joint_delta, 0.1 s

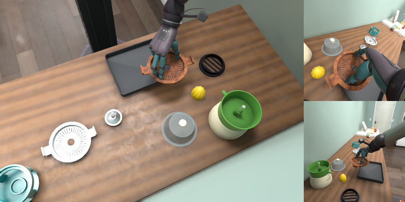R joints -74 59 -57 115 18 15 93, 513 111 139, 30 11 -95, 44 -90 3, 93, tips 15 -4 125, 24 106 124, 6 103 126, -10 40 66, -21 39 60. Torso joints 817. Camera 864 -156 847, -32 20 -92, 42 91 5

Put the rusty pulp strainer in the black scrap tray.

R473504529618530411522502t505466484i500501500m498534486r500500500l500500500
